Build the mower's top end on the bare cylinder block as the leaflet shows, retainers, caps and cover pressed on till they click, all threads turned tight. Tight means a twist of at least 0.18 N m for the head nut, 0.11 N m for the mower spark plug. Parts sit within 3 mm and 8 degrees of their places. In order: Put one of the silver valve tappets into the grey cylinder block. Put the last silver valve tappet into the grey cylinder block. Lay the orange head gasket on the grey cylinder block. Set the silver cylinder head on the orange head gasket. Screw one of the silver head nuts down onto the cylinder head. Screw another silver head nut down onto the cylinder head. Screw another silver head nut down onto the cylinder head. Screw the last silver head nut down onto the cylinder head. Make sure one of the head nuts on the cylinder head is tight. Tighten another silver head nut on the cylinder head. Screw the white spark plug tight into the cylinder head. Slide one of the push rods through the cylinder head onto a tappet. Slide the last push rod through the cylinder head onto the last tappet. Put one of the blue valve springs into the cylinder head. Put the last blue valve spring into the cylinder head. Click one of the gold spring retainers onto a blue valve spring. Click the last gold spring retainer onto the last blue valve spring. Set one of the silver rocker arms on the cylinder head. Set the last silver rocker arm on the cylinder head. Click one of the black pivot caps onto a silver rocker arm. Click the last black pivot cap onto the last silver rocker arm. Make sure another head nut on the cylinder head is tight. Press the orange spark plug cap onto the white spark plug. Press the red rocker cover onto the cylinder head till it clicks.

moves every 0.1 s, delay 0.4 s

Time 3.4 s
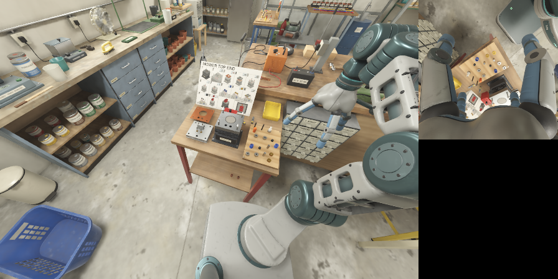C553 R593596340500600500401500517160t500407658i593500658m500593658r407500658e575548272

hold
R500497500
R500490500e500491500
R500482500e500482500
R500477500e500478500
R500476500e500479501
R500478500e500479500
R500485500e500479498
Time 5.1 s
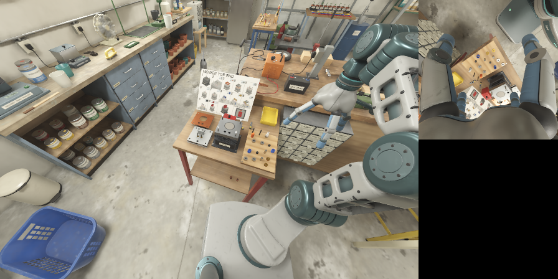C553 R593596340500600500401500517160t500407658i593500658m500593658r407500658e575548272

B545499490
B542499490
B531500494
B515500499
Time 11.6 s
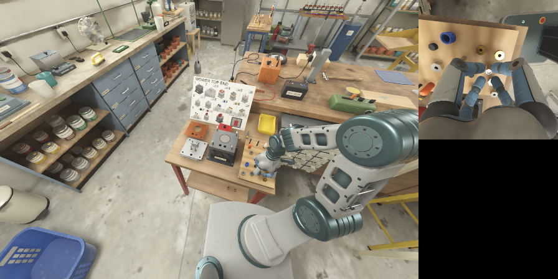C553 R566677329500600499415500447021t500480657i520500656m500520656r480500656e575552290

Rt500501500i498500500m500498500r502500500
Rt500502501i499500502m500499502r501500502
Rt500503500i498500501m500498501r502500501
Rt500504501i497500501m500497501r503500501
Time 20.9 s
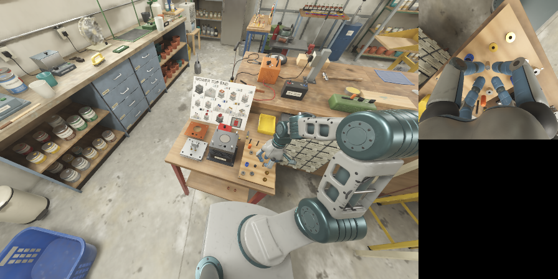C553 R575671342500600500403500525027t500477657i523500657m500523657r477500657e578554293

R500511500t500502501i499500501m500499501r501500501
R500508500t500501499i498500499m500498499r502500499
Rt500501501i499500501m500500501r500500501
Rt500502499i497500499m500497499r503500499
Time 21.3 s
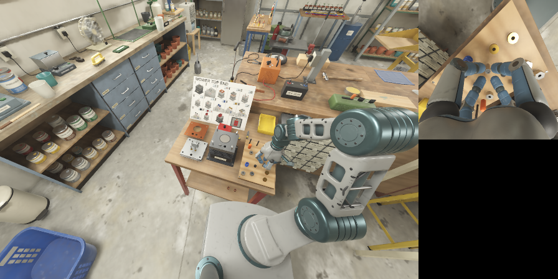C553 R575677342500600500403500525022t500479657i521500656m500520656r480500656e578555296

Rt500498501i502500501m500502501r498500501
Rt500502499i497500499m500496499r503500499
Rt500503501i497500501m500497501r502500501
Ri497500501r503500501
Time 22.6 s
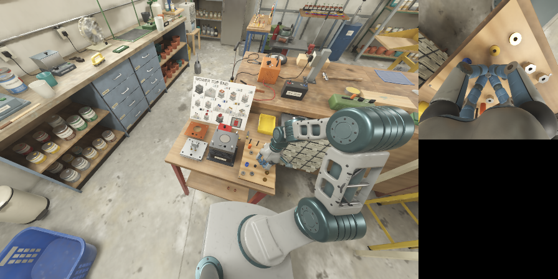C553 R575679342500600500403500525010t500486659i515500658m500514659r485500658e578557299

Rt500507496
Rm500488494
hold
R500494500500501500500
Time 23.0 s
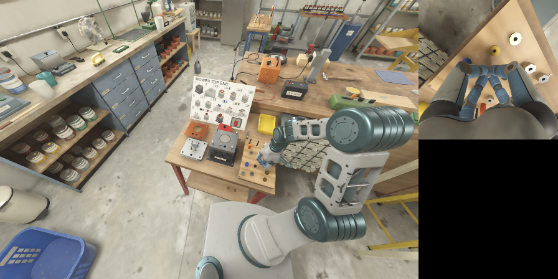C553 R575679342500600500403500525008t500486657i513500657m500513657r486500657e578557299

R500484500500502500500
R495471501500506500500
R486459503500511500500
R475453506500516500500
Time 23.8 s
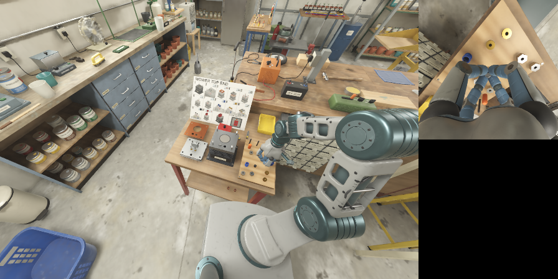C553 R572668343500600500406500533008t500486657i513500657m500513657r486500657e577553291

R445467514500524500500
R442473514499523500500
R439480515499523501500
R444495513500521501500
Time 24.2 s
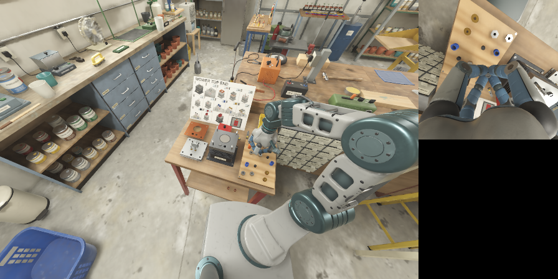C553 R555648347500600500421500561008t500486657i513500657m500513657r486500657e573549286

R455515510500517500500
R471527507500512500500
R487527504501507501500
R498519501501504501500
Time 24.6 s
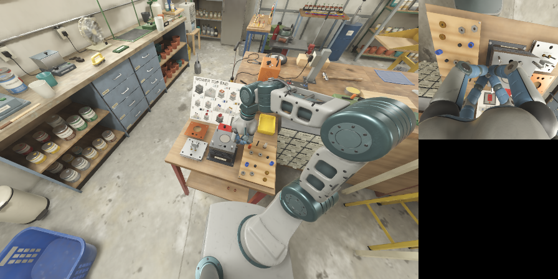C553 R530636353500600500446500584008t500486657i513500657m500513657r486500657e565549294

hold
hold
hold
hold
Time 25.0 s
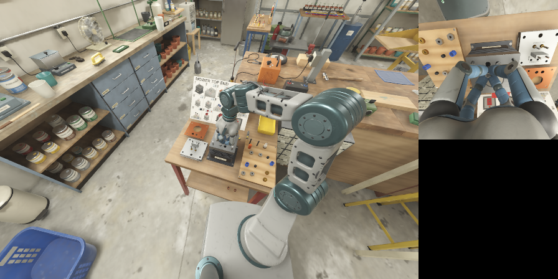C553 R517645356501600500463500593008t500486657i513500657m500513657r486500657e556551302

R500501500
R500503500
R500505500
R500505500e501504501
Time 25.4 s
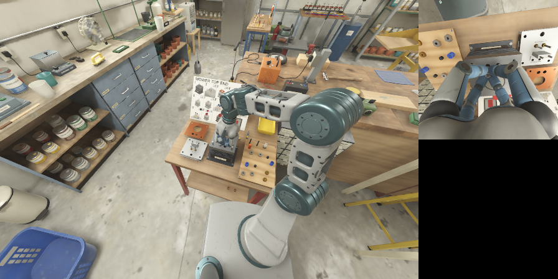C553 R517647356500600500465500594008t500486657i513500657m500513657r486500657e555552303

R500505500
R501505499
R500505500
R500505500
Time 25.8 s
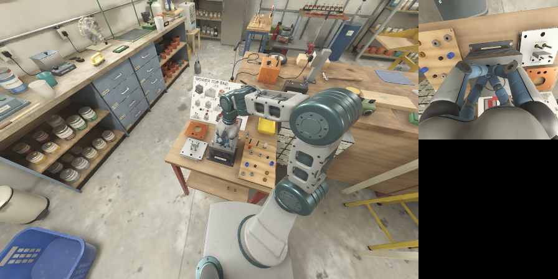C553 R517648356500600500465500594008t500486657i513500657m500513657r486500657e555552303

R500504500
R500505500
R500505500
R500505500
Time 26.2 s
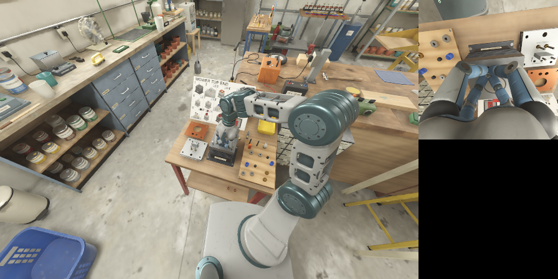C553 R517650356500600500465500594008t500486657i513500657m500513657r486500657e555553304

R500504500
R500500500
hold
hold
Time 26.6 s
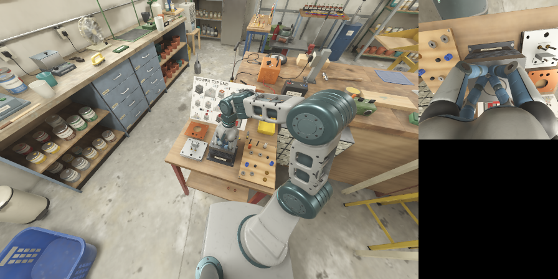C553 R517652356500600500465500594008t500486657i513500657m500513657r486500657e555554305

hold
hold
hold
R500499500t500506498i490501495m500490495r509501496
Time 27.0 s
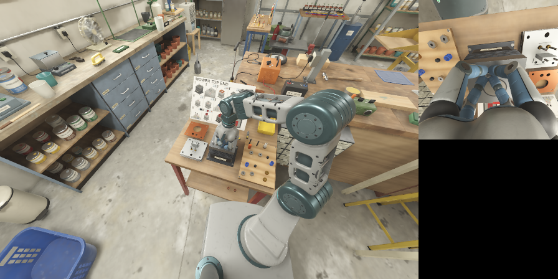C553 R517653356500600500465500594008t500486657i513500657m500513657r486500657e554554305

Rt500502499i496500498m500496498r504500498
R500499500t500499500i501500500m500501500r499500500
R500499500t500497500i503500500m500503500r497500500
Rt500496500i505500500m500505500r496500500
Rt500494500i506500500m500506500r494500500
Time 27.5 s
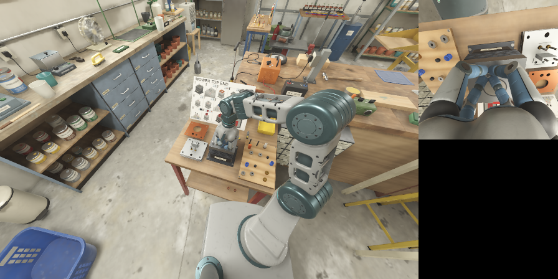C553 R517652356500600500465500594008t500486657i513500657m500513657r486500657e554554305

Rt500496500r496500500
hold
Rr499500500
Rt500499500i501500500m500501500r498500500
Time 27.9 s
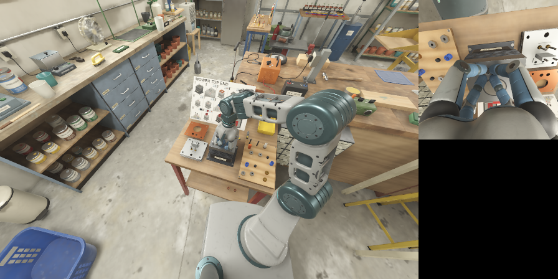C553 R517652356500600500465500594016t500482657i517500657m500517657r483500657e555554305

R500496500t500495500i505500500m500505500r495500500
R500490500t500498500i502500500m500502500r498500500
R499483501500501500500t500492500i508500500m500509500r492500500
R497477504500503500500t500496500i504500500m500504500r496500500
R492474511500505500500t500490500i511500500m500511500r489500500
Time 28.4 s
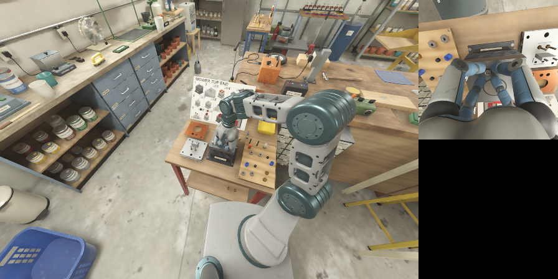C553 R517652356500600500465500594023t500479657i521500657m500521658r479500657e555554305

R485473519500507500500t500495500i505500500m500504500r495500500
R479479527500508500500t500490500i511500500m500511500r489500500
R475488533500509500500t500496500i504500500m500504500r496500500
R473496536500509500500t500490500i511500500m500511500r489500500
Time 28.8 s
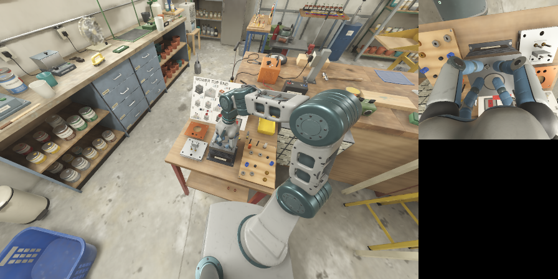C553 R516645357500600500467500594036t500472657i527500657m500528658r473500657e556553303

R472501536500509500500t500496500i504500500m500504500r496500500
R473506535500510500500t500489500i512500500m500512500r488500500
R473509535500510500500t500496500i504500500m500504500r496500500
R473512535501510500500t500489500i512500500m500512500r488500500
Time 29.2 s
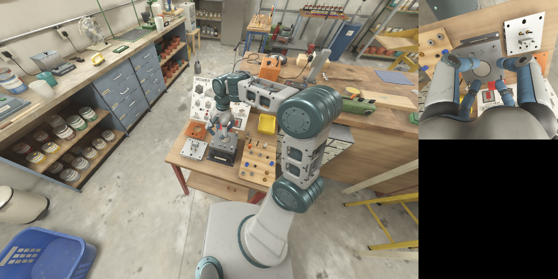C553 R508636368500600500478500597054t500463658i536500657m500536658r464500657e549554311

R474515534501510500500t500496500i504500500m500504500r496500500
R475518533501510500500t500489500i512500500m500512500r488500500
R476520532501510500500t500497500i503500500m500503500r497500500
R476523531501510500500t500489500i512500500m500512500r488500500
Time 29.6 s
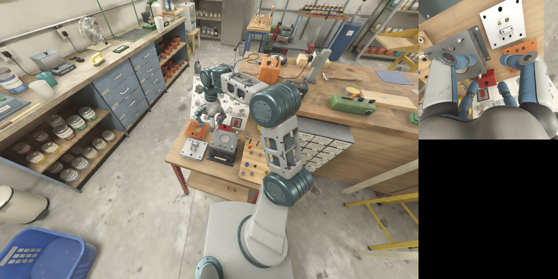C553 R497638383500600499492501600073t500454658i546500658m500546658r454500658e536562325

R477527529501510501500t500497500i503500500m500503500r497500500
R480531526501509501500t500489500i512500500m500512500r488500500
R482534524501509500500t500497500i502500500m500502500r498500500
R486537519502508500500t500488500i513500500m500513500r487500500
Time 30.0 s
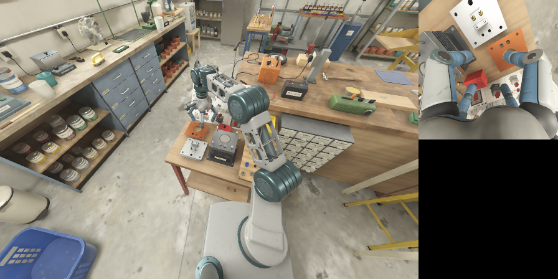C553 R486645397500600499507501600091t500445658i555500658m500555658r445500658e524572337

R489539513502507500500t500495500i504500500m500504500r496500500e488529510
R495535508501506500500t500488499i514500499m500514499r486500499
R498531505501505501500t500495499i505500499m500505499r495500499
R499524502501503501500t500489500i513500500m500513500r487500500
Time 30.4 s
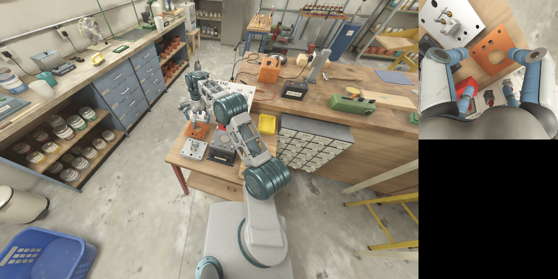C553 R477658409500600499521501598108t500436658i563500658m500563658r437500658e513586348

R500516500i509500500m500509500
R500509500t500494500
R500504500500500500500
hold
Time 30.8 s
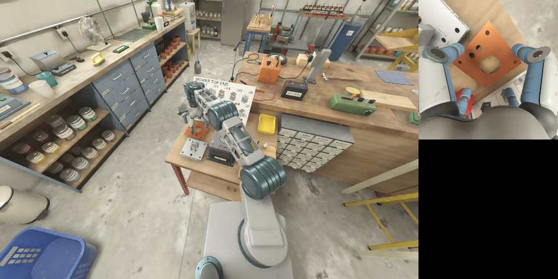C553 R474674413500600500531500595129t500425657i573500658m500573658r427500657e509596351

R500499500
hold
hold
R501506500
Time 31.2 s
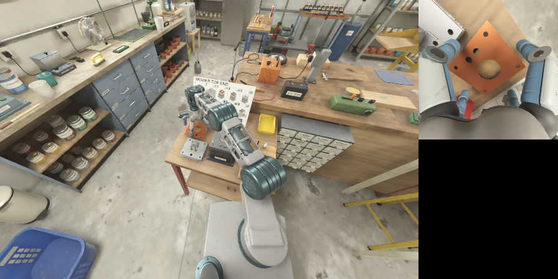C553 R474678413500600500531500595145t500418657i582500658m500582658r418500658e509598352

R501513500
R501516499
R500515499
R500512500
R500509500
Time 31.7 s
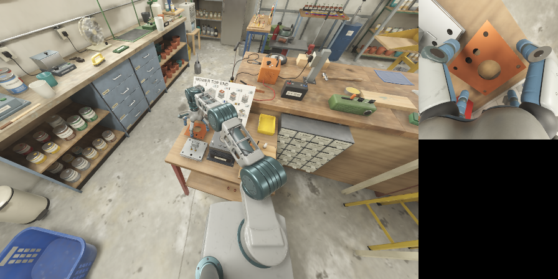C553 R474680413500600500531500595145t500417657i582500658m500582658r418500658e509598352

hold
hold
Rt500504500i495500500m500496500r504500500
hold
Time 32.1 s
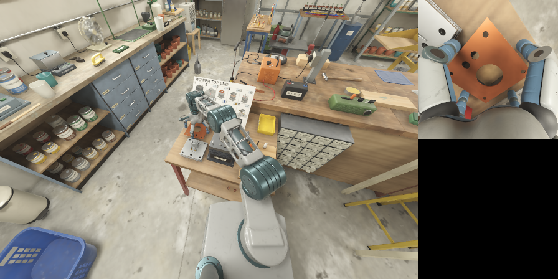C553 R474686413500600500531500595144t500419658i582500658m500582658r418500658e509601352

R500500500t500505500m500496500r504500500
Rt500505500i496500500m500496500r504500500
Rt500499500i501500500m500496500r499500500
Ri501500500m500496500
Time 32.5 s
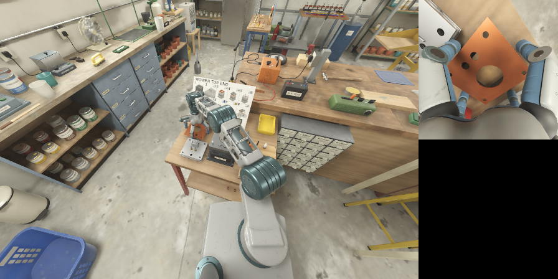C553 R474686413500600500531500595141t500420658i580500658m500580658r419500658e508602352

Rt500498500m500496500
Rm500496500
Rm500496500
Rm500496500
Rm500496500
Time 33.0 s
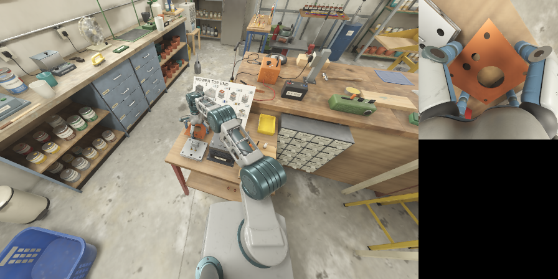C553 R474687413500600500531500595134t500422658i579500657m500574658r420500658e508602352

Rm500501500
Rt500504500i495500501m500496500r505500501
Rt500507501i489500502m500491501r511500502
Rt500507501m500490500
hold
Ri491500501
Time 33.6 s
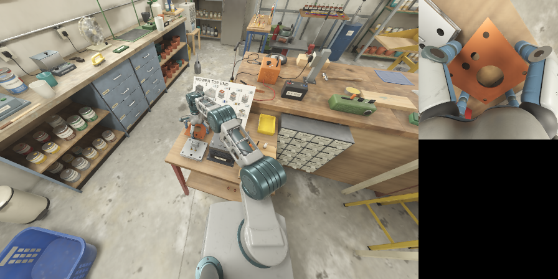C553 R474687413500600500531500595129t500423657i577500658m500570658r421500658e508602352

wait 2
R500490499
R500478499
R502464499
R504454497
R508446493e512472490
R512443487
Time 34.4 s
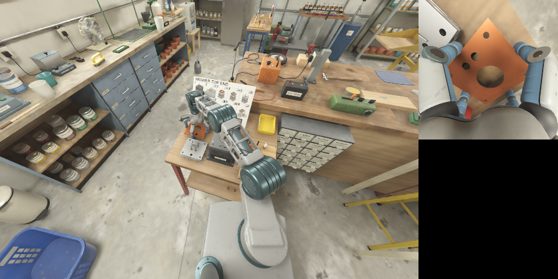C553 R474684413500600500531500595127t500423658i576500658m500569658r422500658e509601352

R519445481
R525450474
R532459467
R537467462
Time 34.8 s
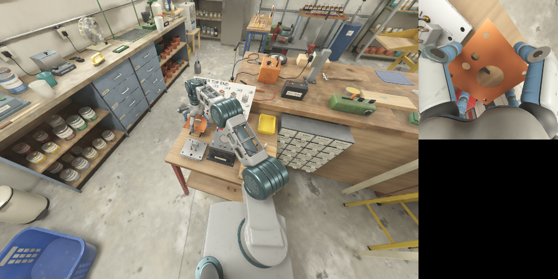C553 R477663411500600501531500595127t500423658i576500658m500569658r422500658e512590349

R540476459
R542483457
R543491456
R543497456
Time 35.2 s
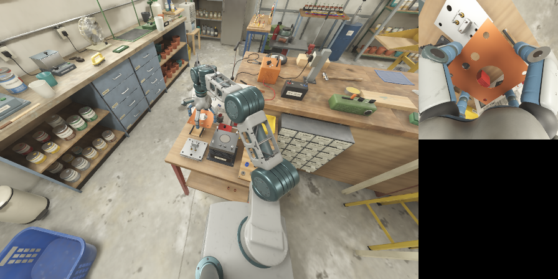C553 R488644399500600501531499595127t500423658i576500658m500569658r422500658e523573339

R539504460
R533509466
R521513479
R510515490
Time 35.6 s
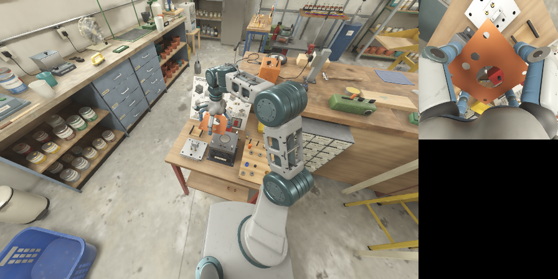C553 R505638381499600501531499595127t500423658i576500658m500569658r422500658e541559322

R503510497
hold
R500500500
hold
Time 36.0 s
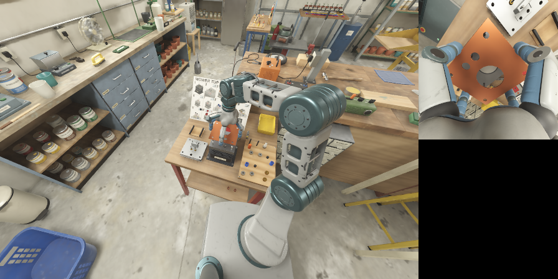C553 R517642369500600501531500595127t500423658i576500658m500569658r422500658e552553310

hold
hold
R500500499
R500502499
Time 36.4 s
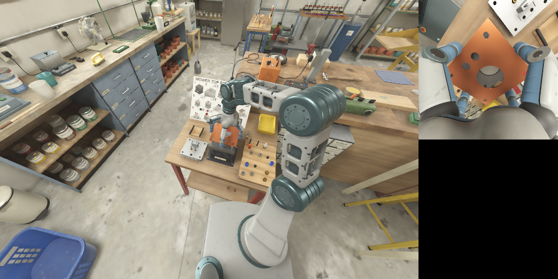C553 R517644368500600500531500595127t500423658i576500658m500569658r422500658e552554310

R500504499
R500505500
R500505500
R500505500
R500505500
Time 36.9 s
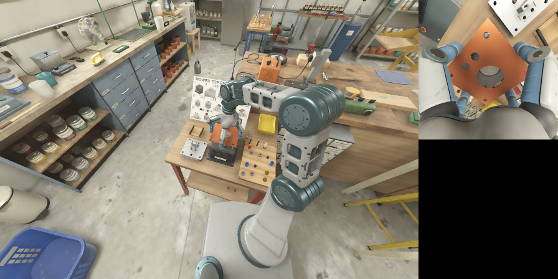C553 R517645368500600500531500595127t500423658i576500658m500569658r422500658e552554310

R500505500
R500505500
R501505499
R501505499
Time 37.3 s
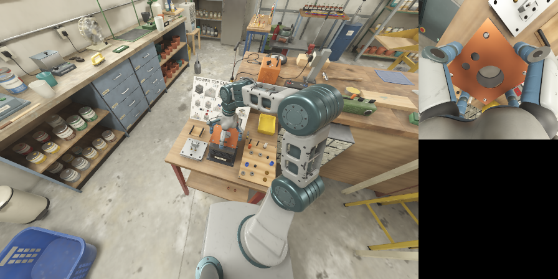C553 R517647368500600500531500595127t500423658i576500658m500569658r422500658e552554311

R500505500
R499505501
R500505500i492501501m499490501r508501501
R500505500
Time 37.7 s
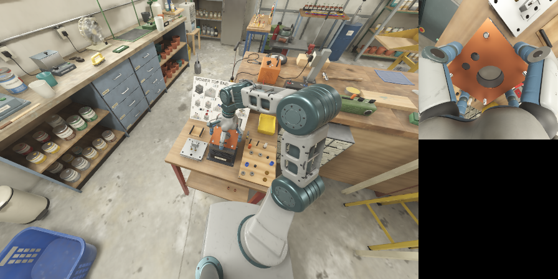C553 R518649368500600500531500595127t500423658i576500658m500569658r422500658e551554311

R500505500
R500506500e502506502
R500505500e502505501
R501505499e500502501
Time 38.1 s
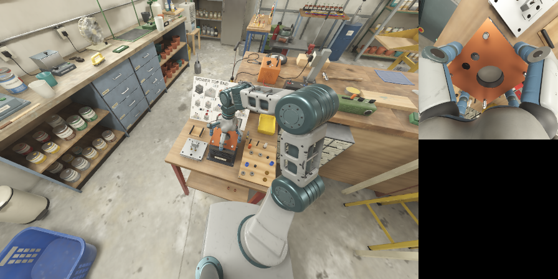C553 R517652368500600500531500595127t500423658i576500658m500569658r422500658e551555312

R499505500e498500502
R500506500
R500500500
R500498500
